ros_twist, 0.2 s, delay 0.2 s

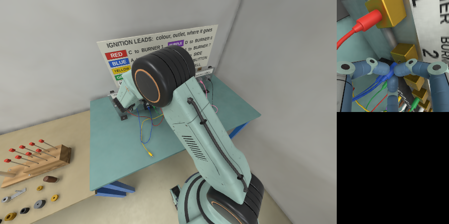R 621 190 986, 69 -17 -71, 35 -78 52, 10, tips 0 -14 132, 9 5 131, -12 6 132. Base. Camera 40 181 1547, 57 -24 -78, -38 -92 0

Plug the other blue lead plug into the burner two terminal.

twist: {linear: {x: 0.016, y: 0.001, z: 0.000}, angular: {x: 0.01, y: -0.03, z: 0.00}}
gripper: {position: 0.000}
thumb: {thumb_x: 0.000, thumb_y: 0.000, thumb_z: 0.000}
index: {index_x: 0.005, index_y: 0.003, index_z: 0.000}
middle: {middle_x: 0.000, middle_y: 0.000, middle_z: 0.000}
cmd_vel: {linear: {x: 0.000, y: 0.000}, angular: {z: 0.00}}
